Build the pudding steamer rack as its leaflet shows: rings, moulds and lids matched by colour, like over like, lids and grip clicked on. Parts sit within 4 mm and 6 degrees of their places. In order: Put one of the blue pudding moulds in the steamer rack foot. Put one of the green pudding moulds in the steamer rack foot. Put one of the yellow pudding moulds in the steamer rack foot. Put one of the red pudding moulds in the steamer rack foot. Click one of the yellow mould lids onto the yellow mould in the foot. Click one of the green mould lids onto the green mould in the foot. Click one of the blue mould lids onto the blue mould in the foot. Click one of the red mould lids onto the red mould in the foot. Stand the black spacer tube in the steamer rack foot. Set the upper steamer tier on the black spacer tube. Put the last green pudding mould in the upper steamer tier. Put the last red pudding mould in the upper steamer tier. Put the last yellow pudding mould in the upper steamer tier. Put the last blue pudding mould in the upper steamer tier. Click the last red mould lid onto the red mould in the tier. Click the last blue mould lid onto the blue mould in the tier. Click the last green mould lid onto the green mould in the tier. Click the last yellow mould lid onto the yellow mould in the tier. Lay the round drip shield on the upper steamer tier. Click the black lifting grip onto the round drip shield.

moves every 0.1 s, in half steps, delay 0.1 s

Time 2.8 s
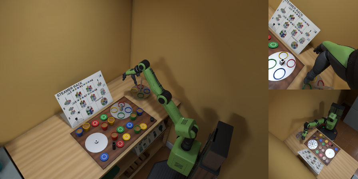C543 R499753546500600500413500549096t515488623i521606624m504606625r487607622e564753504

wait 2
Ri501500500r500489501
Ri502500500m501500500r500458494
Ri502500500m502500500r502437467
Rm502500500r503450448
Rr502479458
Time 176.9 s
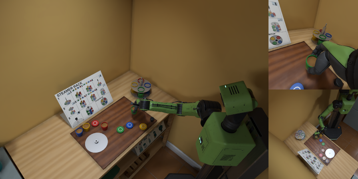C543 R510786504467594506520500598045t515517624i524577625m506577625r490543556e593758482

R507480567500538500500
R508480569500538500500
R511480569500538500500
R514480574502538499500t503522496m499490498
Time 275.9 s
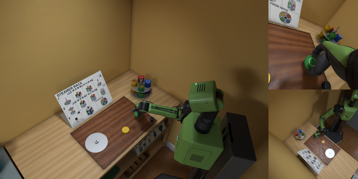C543 R517797500500600500485500599052t514512624i524580625m507580625r489543556e594764474

R504482536508506501500
R509470563514514502500
R511460583518520501500
R511456593517528500500
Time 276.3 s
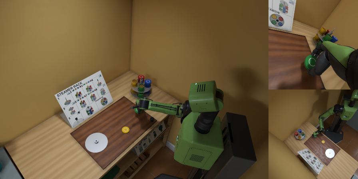C543 R518792510499600507492492599052t514512624i524580625m507580625r489543556e594761479

R512454595514534499500
R513456592512536499500
R511456591509538499500
R512458588504538499500
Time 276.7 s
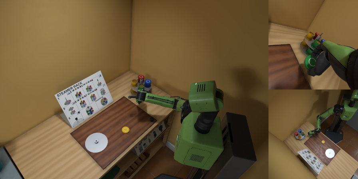C543 R520783530502599516516483597052t514512624i524580625m507580625r489543556e589753488

R512458588502538499500
R511458591497538500500t502519498m499492499
R513456592494536502500
R513458592492532506500
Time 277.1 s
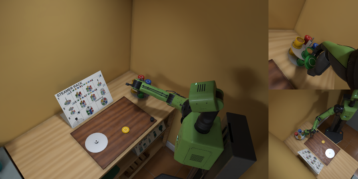C543 R522774549507599514542485589052t514512624i524580625m506580625r489543556e578746493

R515464585490530507500
R514486564489528508500
R510512537488528511500
R503524515491522509500
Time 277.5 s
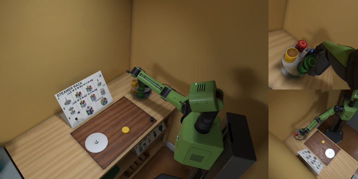C543 R525770564503600504562495579052t514512624i524580625m506580626r489543556e566737497

R500520503495516506500
R502512499
hold
hold
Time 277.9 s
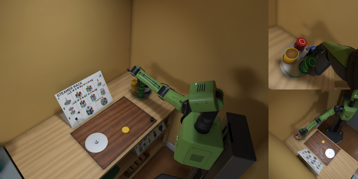C543 R525773565500600500569500572052t514512624i524580625m506580626r489543556e562734497

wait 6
R500498500
hold
hold
hold
R502512499t503530494i499484498m500486497r501500501
R500526500t505545486i498476495m500478494
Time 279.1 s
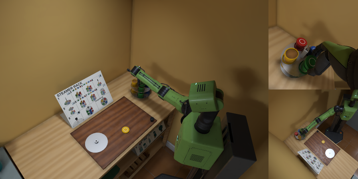C543 R525773565500600500569500572052t514512624i524580625m506580626r489543556e562734497

R499530498t505547484i498475494m500477493
R499524498500498500500t505548483i497474494m500476492
R500514500r500500499
R500506500
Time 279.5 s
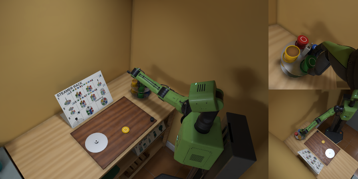C543 R525778565500600500569500573050t514514624i525579625m506579625r490543556e562736496

hold
hold
R500510500
R500520500500498500500
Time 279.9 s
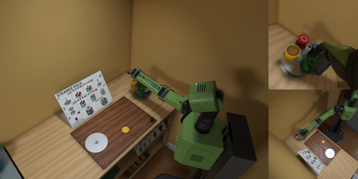C543 R525779565500600500568500573050t514514624i525579625m506579625r490543556e562736496

R500528500500496500500
R498534501
R498534501
hold
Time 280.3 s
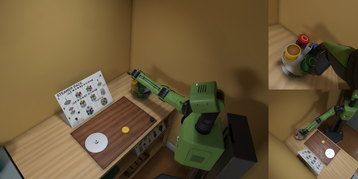C543 R525780565499600501567499574050t514513624i525579625m506579625r490543556e562737496

hold
R498516501
R498502501496502498500
R498486501
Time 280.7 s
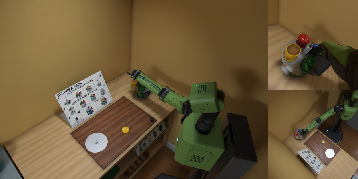C543 R525780565500600501567499574050t514513624i526578625m506579625r490543556e562737496

R497468500500502500500
R499458498500502500500
R502462499500502500500
R502478499
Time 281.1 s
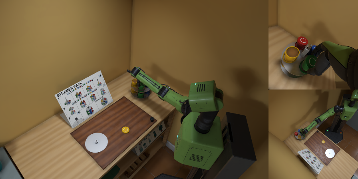C543 R525774565500600500569500573050t514513624i526579625m506579625r490543556e562735497

R500492500
hold
hold
hold
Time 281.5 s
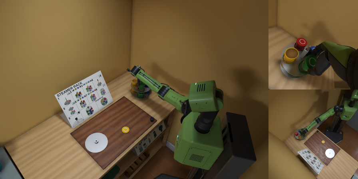C543 R525773565500600500569500573050t514513624i526579625m506579625r490543556e562734497

hold
hold
R498514501497498500500
R498528501494494499500
R500534500
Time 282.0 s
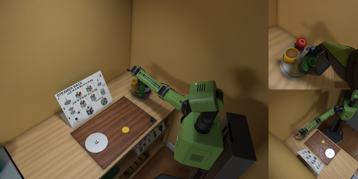C543 R525774566500600499568500573050t514513624i526579625m506579625r490543556e562734497

R500530500t504537491i497481497m500481495
R499518498500498500500t501513499i499493500m500493499
Rt500499500i500501500m500501500
Rt500498500i500502500m500502500
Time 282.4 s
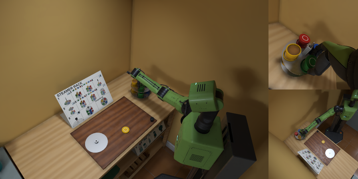C543 R525780566501600497567501575051t514512624i526579626m506579625r490543556e561736496

Rt500498500i500503500m500503500
R500500500t500497500i500504500m500504500
Rt501491499i499510500m500510500r500498505
Rt501494500i498507500m500507500r500497506
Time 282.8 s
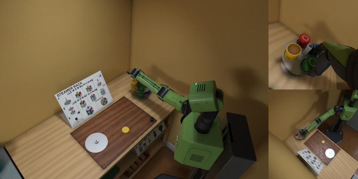C543 R524780566501600497566501575058t514509625i526582626m506583625r490543556e561736496

Rt501498500i498502500m500502500r500498507
Rr500500506
Rt500502500
hold
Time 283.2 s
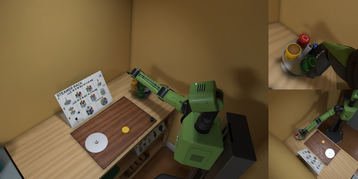C543 R525780565501600497566501575069t515504624i524588626m506588625r490540563e561736496

Rr500500501
hold
hold
R500480500
R496462495
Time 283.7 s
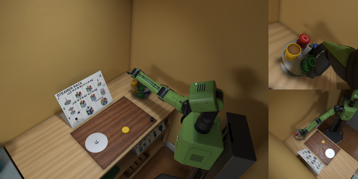C543 R525779565501600497566501575068t515505624i524588626m506588625r490540566e561736496

R480450475500496500500
R461454449500488500500
R444480427500478500500
R439510416500470500500
